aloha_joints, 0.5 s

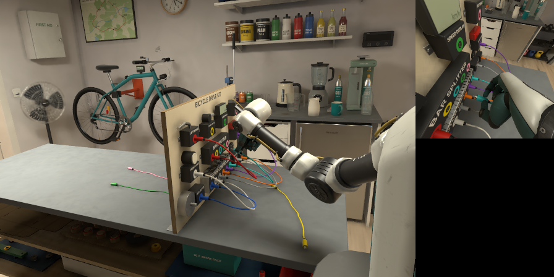R joints 40 37 79 9 -89 83, 571 -559 177, 46 18 -87, 8 -98 -16, 2, tips 15 34 107, 18 55 109, 6 45 62, -10 43 56, -22 42 51. Torso joints 359. Base. Camera 68 391 560, 54 -79 -29, -84 -55 -5
[0.701, 0.643, 1.381, 0.162, -1.549, 1.450, 0.02, 0.015, 0.034, 0.107, 0.018, 0.055, 0.109, 0.006, 0.045, 0.062, -0.010, 0.043, 0.056, -0.022, 0.042, 0.051, 0.359, 0.000, 0.000, 0.000]

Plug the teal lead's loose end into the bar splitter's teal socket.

[0.759, 0.585, 1.279, 0.098, -1.491, 1.421, 0.00, 0.016, 0.039, 0.104, 0.020, 0.048, 0.105, 0.006, 0.045, 0.062, -0.010, 0.043, 0.056, -0.021, 0.041, 0.051, 0.359, 0.000, 0.000, 0.000]
